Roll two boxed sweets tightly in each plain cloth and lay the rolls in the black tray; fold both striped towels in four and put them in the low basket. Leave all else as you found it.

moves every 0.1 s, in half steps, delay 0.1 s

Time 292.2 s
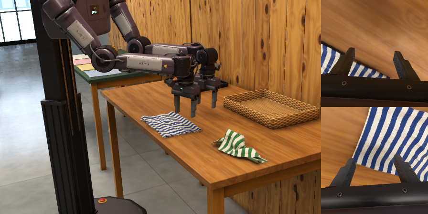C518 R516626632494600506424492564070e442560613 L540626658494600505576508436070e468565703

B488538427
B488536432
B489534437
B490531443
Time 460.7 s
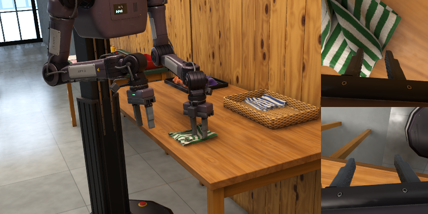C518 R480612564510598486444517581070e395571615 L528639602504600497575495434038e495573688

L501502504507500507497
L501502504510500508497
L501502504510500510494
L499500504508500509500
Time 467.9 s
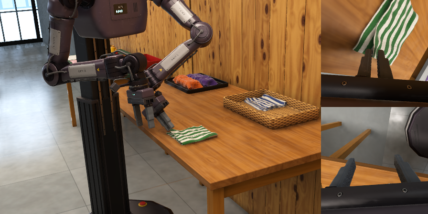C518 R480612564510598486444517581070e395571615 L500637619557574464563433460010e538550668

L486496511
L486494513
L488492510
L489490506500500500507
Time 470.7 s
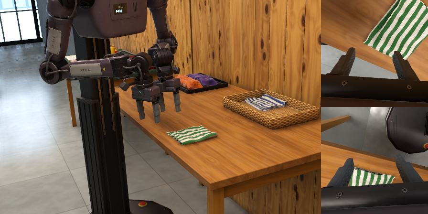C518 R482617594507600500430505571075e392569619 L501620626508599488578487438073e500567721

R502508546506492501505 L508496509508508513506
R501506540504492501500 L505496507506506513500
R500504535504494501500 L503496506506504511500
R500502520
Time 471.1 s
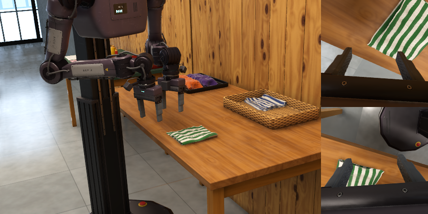C518 R482619602505600504426501568080e392569620 L503619628498600493575497434080e486569719

L500498502500502502500
hold
hold
hold
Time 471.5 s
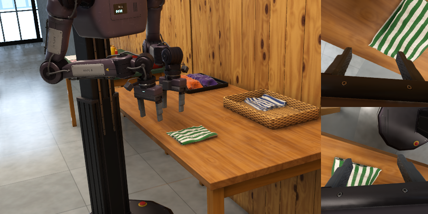C518 R483619605505600505426500567080e392569620 L503619628495600495574500433080e483569717

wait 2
R500500498 L498500498
hold
R498498500
hold
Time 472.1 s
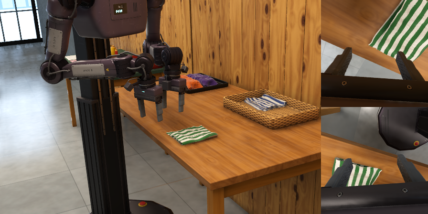C518 R483619605505600505426500567080e392569620 L503619628495600495574500433080e484570717

L498498502
B500499502
B502497508
B505493516
B507489525
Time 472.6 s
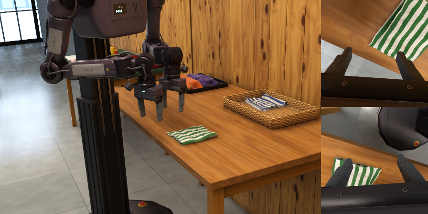C518 R483619605505600505425500566080e392569619 L503619628495600495575500434080e483569717

B509485533
B511482541
B513479548
B515477555
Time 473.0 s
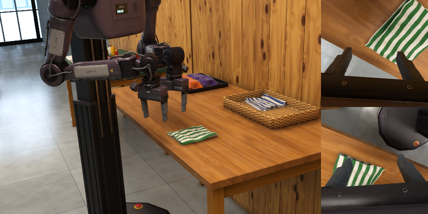C518 R487619602504600506419500558080e395569608 L505619627496600494581500441080e476569714

B517475561
B519472566
R500500500 B521470570
B522469574
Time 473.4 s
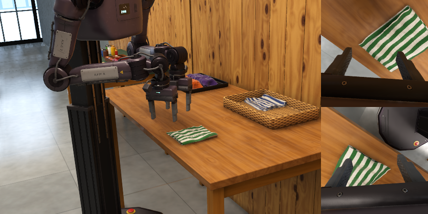C518 R496619599503600506410500543080e405569587 L509619627497600493590500457080e465569706

B522468577
B523467579
B524466581
B524466581
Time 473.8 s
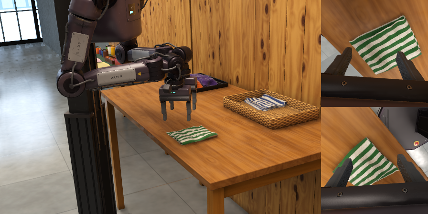C518 R509619596502600507402500520080e422569564 L515619627498600493598500480080e453569694

B523467579
B522468578
B522468576
B521469573
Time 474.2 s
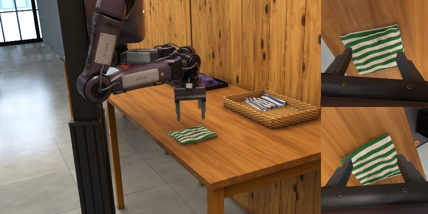C518 R522619597500600507400500496080e446569545 L520619628500600493600500504080e444569679

B519471568
B518473562
B516476557
B514479551
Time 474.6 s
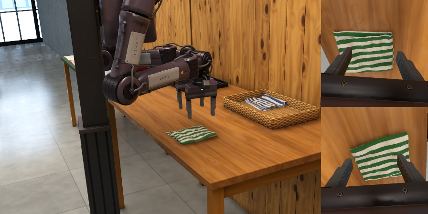C518 R531619602499600507403500474080e469569534 L523619631502600493597500525080e439569664

B512481544
B511484537
B508488529
B505492520
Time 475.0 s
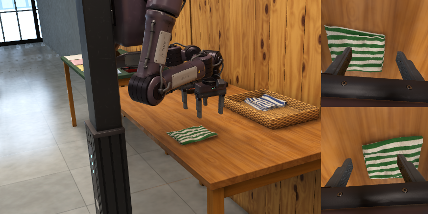C518 R539619605497600506408500461080e486569529 L527619634502600493592501539080e437569654

B502495512
hold
hold
hold
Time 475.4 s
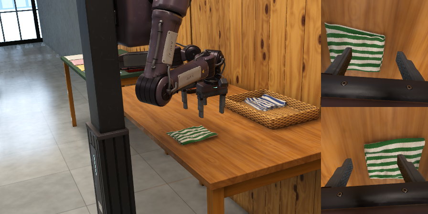C518 R540619606497600507410500457080e490569528 L527619633503600493591500543080e437569651

hold
hold
hold
R496512501498500500505 L497512496500500502505
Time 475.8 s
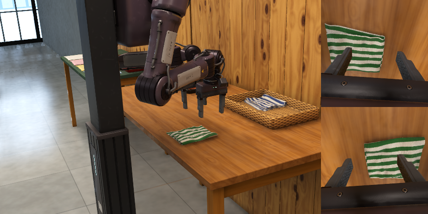C518 R540619606497600506409500457080e490569528 L527619634503600493591500542080e437569651

R490526502498500502510 L495526493501500504510
R488534500499502504500 L492534489499502504500
R486538501497502505515 L492538489499502504515
R486540503496502503500 L492542489
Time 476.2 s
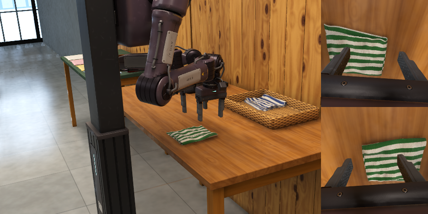C518 R539624606495600505409498458080e491569529 L526624633500600493591503542090e437570649

R486540503496500503513 L494540489501500504505
R488536500 L495536493
R494532501498500502500 L497532496500502502500
R496526501 L495526497
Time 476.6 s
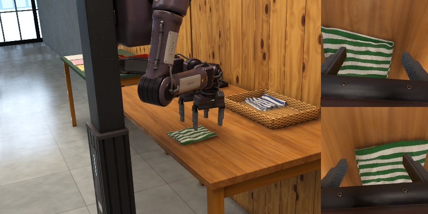C518 R536632607493600503409495459100e492570529 L525632631497600493591505542100e438570646

R498520500 L498522498
R498518498 L498520500
R498518498 L500516500
R498518498 L498514498
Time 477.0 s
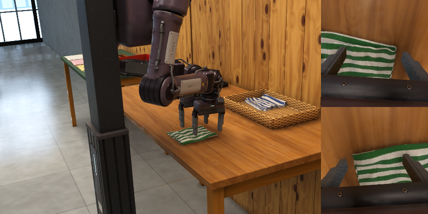C518 R536638607492600502409494459100e493570530 L525638630497600493591506541100e439570644

R500514500 L498514498
R500512500 L500514500
R498510500 L500510500
R498506500 L498504500
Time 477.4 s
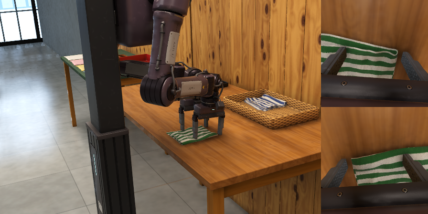C518 R536642607492600502409494459100e494570530 L525642630497600493591506541100e439570642

hold
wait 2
L500500500
hold
R498500498500500500496 L500500498500500500497
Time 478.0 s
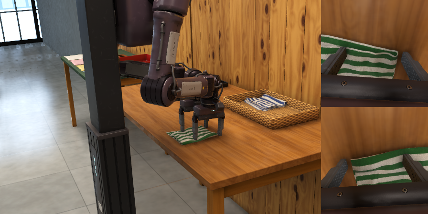C518 R536643607493600502409494459100e494570530 L525643630497600493591506541099e439570642

hold
R498500498500500500494 L498500498500500500494
R495500497 L496500499
R493500497500500502494 L493500497498500500494
R493500497 L493500497
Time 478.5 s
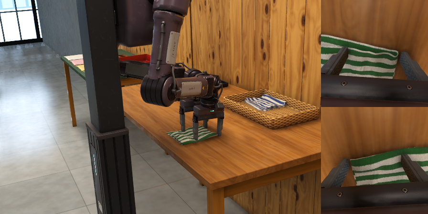C518 R536643607493600502409494459088e494570529 L525643630497600493591506541088e439570642

R493500497 L493500497
R493500497 L493500497500500502500
R493500497500500500497 L493500497500500502497
R496500499500500500497 L495500497500500500500
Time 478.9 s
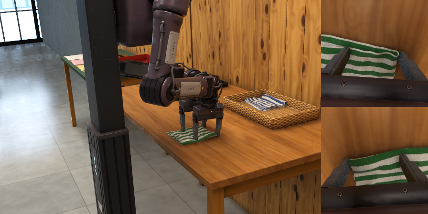C518 R535643606492600502409494459085e493570529 L524643630496600493591506541085e438570642

R496498499502500498497 L496498499501500496500
R496496499501500496500 L496496499501500494500
R496496499503500493497 L496496499503500493496
R498496500503500493500 L498496498503500495500
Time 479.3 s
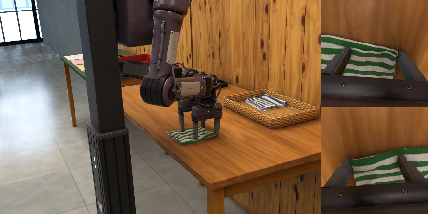C518 R534642606495600503409497459079e494570527 L523642630499600494591503541081e437569642

R498496498503500493500 L500496498503500493500
R498496498503500493500 L498496498503500493500
R498498498503500493497 L496498499503500493496
R496498499503500493500 L496498499503500493500
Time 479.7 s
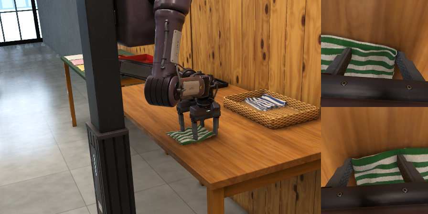C518 R534642606500600506409502459076e497569523 L523642629504600496591498541077e435569645

R496496499503500493500 L496496499503500493500
R498496498505500493500 L495496497502500491500
R498496498503500493500 L496498499503500493500
hold
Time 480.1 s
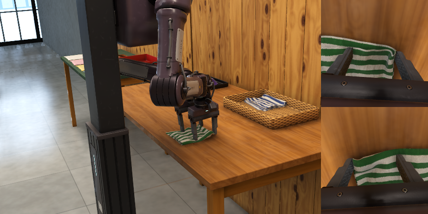C518 R534641606505600508409508459076e501568518 L522641629509600498591492541077e432568648

R498500500
hold
hold
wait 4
L498500500
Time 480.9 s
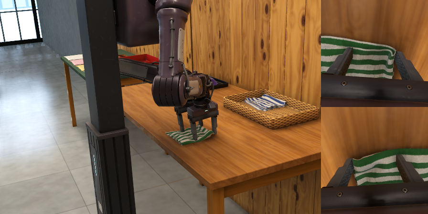C518 R534641606506600508409509459076e502568517 L522641629510600499591492541077e432568649

hold
L498500500
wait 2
R498498500502500498500
R498496500503500493497 L498498500502500498497
R498496498504500491500
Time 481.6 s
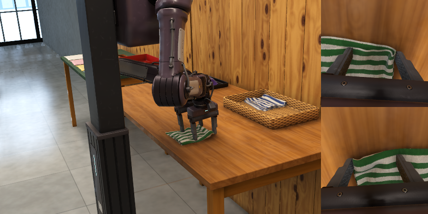C518 R533641606506599508409509459076e503568517 L522641629510600499591492541077e432567649

R498496498504500491500 L498498500501500496500
R496496499504500491500 L498498498501500496500
R495496497504500491497 L495498497501500496496
R496496499503500493500 L496498499501500496500
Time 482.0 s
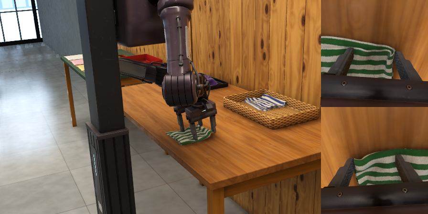C518 R533640606513598512410517459073e510566513 L522641629512599500591489541074e431567651

R496498499503500493500
L498500498502500498500
R498498498501500496496
R496498499 L496500499
